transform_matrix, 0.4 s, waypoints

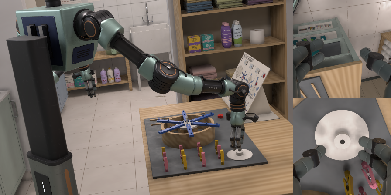R 371 -641 63, -4 0 -100, -97 -24 4, 49, tips 0 -34 146, 12 33 147, -12 33 147. L 417 278 175, 25 0 -97, 79 58 20, 54, tips 0 36 145, 12 -35 147, -12 -35 146. Base. Camera -982 -1418 789, 70 65 -30, 65 -75 -12
right matrix: 0.241 -0.970 -0.039 0.371 -0.970 -0.242 0.002 -0.641 -0.012 0.037 -0.999 0.063; gripper: 0.049; thumb: 0.000 -0.034 0.146; index: 0.012 0.033 0.147; middle: -0.012 0.033 0.147
left matrix: -0.557 0.792 0.248 0.417 0.817 0.576 -0.004 0.278 -0.146 0.201 -0.969 0.175; gripper: 0.054; thumb: 0.000 0.036 0.145; index: 0.012 -0.035 0.147; middle: -0.012 -0.035 0.146
base: 0.000 0.000 0.000

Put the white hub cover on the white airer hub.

right matrix: 0.243 -0.969 -0.037 0.371 -0.970 -0.243 -0.002 -0.641 -0.007 0.037 -0.999 0.055; gripper: 0.051
left matrix: -0.557 0.792 0.249 0.417 0.817 0.576 -0.004 0.278 -0.146 0.201 -0.969 0.175; gripper: 0.055; index: 0.012 -0.036 0.146; middle: -0.012 -0.036 0.146
